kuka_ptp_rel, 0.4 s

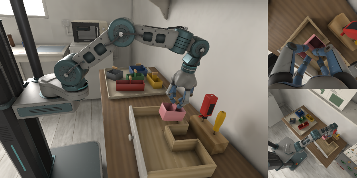R joints 46 -28 45 60 -9 80 87, 631 -242 181, -8 5 -100, -10 -99 -5, 43, tips 0 -30 157, 13 0 152, 0 32 158, -15 0 154. Torso joints 570. Base. Camera 267 -742 562, 25 84 -49, 97 -26 5

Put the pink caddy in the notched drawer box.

PTP_REL {A1 7.67, A2 -10.62, A3 -4.11, A4 9.06, A5 4.15, A6 -11.35, A7 -0.70}
GRIP(27.5)
SET_thumb({thumb_x -1.0, thumb_y 0.4, thumb_z -0.4})
SET_ring({ring_x 1.1, ring_y 0.0, ring_z -0.1})
